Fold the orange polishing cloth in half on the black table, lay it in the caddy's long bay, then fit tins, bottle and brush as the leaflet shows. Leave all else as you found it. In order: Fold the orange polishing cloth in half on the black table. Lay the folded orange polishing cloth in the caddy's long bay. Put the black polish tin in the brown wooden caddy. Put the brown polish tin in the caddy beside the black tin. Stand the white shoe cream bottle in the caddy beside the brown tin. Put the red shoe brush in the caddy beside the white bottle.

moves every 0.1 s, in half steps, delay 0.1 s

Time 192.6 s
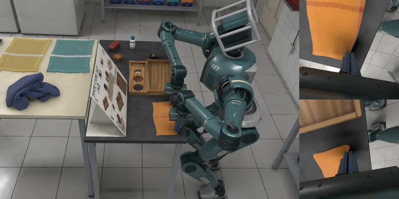C543 R546789553492600500600508503002e537719626 L549789506492600499600508503002e589726441

R464422502 L464422502
R458410507 L458408507
R458404521 L456404523e467442529
R458408540 L456410541e456434541
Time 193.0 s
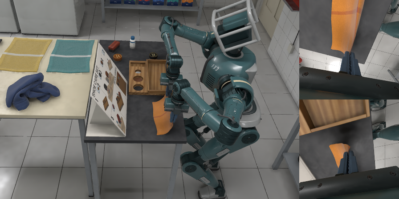C543 R538771555492600500600508503002e539712631 L540770508492600499600508503002e584717445

R461422561 L458422564e446432553
R465436579500498500500 L461436580e439436564
R466450591 L465450590e439442573
R466460597499500498500 L463464597e438450581
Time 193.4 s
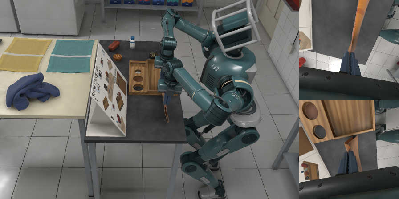C543 R530756571492600500600508503002e543708646 L532755524492600499600508503002e571703459

R467476601 L464478601502502499500e438460587
R467488601500502497500 L464488604502502496500e439470591
R467498604502502496500 L462496605502502496500e442482594
R465502605500502494500 L462502605502502496500e447490597
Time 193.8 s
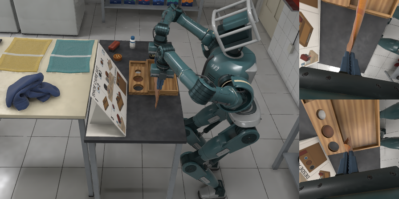C543 R522752593494600500600506502002e549711664 L523752546495600499600505502002e558696479

R465502605500502494500 L464504604502502496500
R467502604e535518557 L464502604502502496500
R465504603502500496500e535516552 L462504602
R467502601 L464504601502502496500
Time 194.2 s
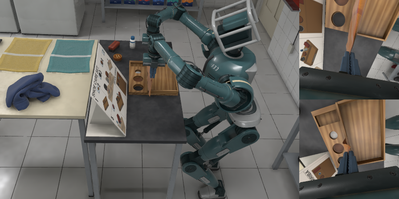C543 R515753616498600500600502501002e556715677 L515753569498600499600502501002e549697502

R472502589500502497500 L469502589
R477502571500502497500 L473502569
R488500537 L485500537500500500500
R496500511
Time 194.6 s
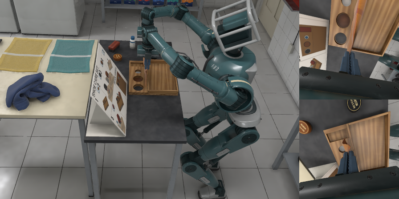C543 R510753631500600500600500501002e561719683 L510753584500600500600500501002e545700518

hold
hold
L500500500
hold
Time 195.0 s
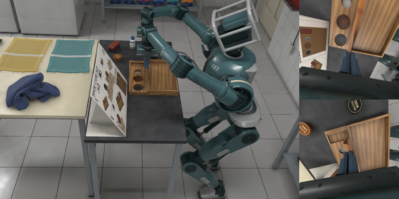C543 R510753631500600500600500500002e561719683 L510753583500600500600500501002e545700518

hold
hold
R497520508499496498500 L502522509502498499500
R499542514499494498500 L509542516502494499500
